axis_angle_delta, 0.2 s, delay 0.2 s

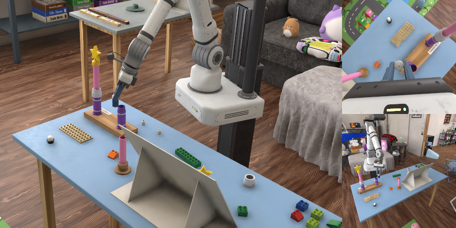R 532 90 200, 37 -16 -91, -41 -91 0, 25. Camera 1112 1711 1035, -40 -79 -47, -90 44 5

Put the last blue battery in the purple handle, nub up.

position: -6.7 -2.0 2.1; rotation: -0.38 0.92 0.14 0.5; gripper: 2.2
